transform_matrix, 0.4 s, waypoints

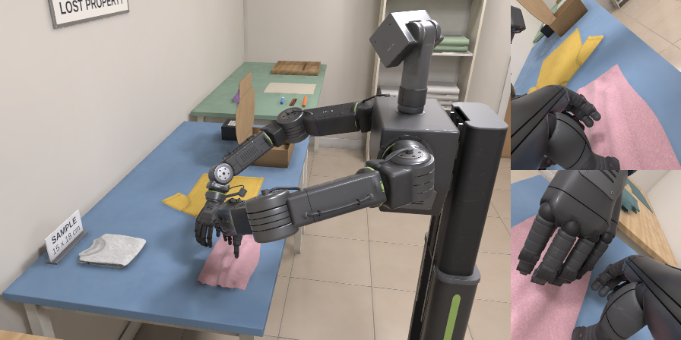R 579 -11 51, -1 0 -100, 21 98 0, 48, tips 13 9 104, 18 70 105, 3 70 105, -10 70 103, -23 72 92. L 497 27 51, 0 0 -100, -17 99 0, 48, tips 13 -9 104, 17 -70 105, 4 -69 105, -10 -70 103, -23 -72 91. Base. Camera 247 1091 821, 16 -89 -42, -98 -17 -1
right matrix: -0.977 0.214 -0.010 0.579 0.213 0.977 0.003 -0.011 0.010 0.001 -1.000 0.051; gripper: 0.048; thumb: 0.013 0.009 0.104; index: 0.018 0.070 0.105; middle: 0.003 0.070 0.105; ring: -0.010 0.070 0.103; little: -0.023 0.072 0.092
left matrix: -0.985 -0.170 -0.003 0.497 -0.170 0.985 0.000 0.027 0.003 0.000 -1.000 0.051; gripper: 0.048; thumb: 0.013 -0.009 0.104; index: 0.017 -0.070 0.105; middle: 0.004 -0.069 0.105; ring: -0.010 -0.070 0.103; little: -0.023 -0.072 0.091
base: 0.000 0.000 0.000

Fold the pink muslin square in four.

right matrix: -1.000 0.019 -0.005 0.581 0.019 1.000 0.005 0.007 0.005 0.005 -1.000 0.033; middle: 0.003 0.071 0.105; ring: -0.010 0.070 0.102
left matrix: -1.000 0.008 -0.002 0.495 0.008 1.000 -0.005 0.008 0.002 -0.005 -1.000 0.033; thumb: 0.013 -0.008 0.104; little: -0.023 -0.073 0.092
